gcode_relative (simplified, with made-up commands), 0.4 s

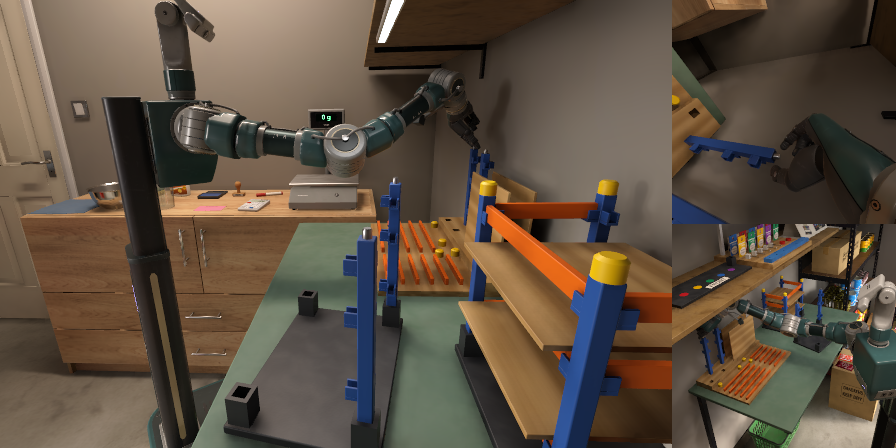R 762 -396 281, 53 -37 -76, 57 82 0, 16, tips 15 25 124, 15 68 126, 6 44 74, -10 40 66, -21 39 60. Base. Camera -150 -1105 400, 50 81 -31, 85 -53 -2

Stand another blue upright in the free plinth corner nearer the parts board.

G91 G1 X-0.6 Y-0.7 Z-17.2 A0.0 B0.0 C0.0 S15.7
